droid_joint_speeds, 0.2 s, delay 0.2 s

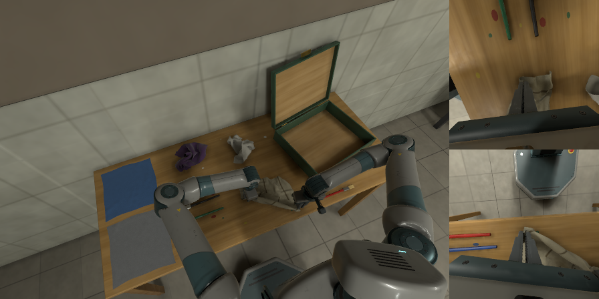R joints 75 49 -108 138 59 -79 106, 390 -215 30, 4 0 -100, 21 98 1, 7. L joints 83 17 -108 105 73 -73 -1, 536 10 31, 8 0 -100, 99 -6 8, 2. Torso joints 742. Base. Camera 139 231 1168, 52 -16 -84, -36 -93 -4

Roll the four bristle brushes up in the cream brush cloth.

[0.00, -0.01, -0.01, -0.01, 0.01, 0.00, -0.03, 0.95, -0.01, 0.01, 0.01, -0.02, 0.04, 0.01, -0.05, 0.98, 0.000, 0.000, 0.000, 0.00]
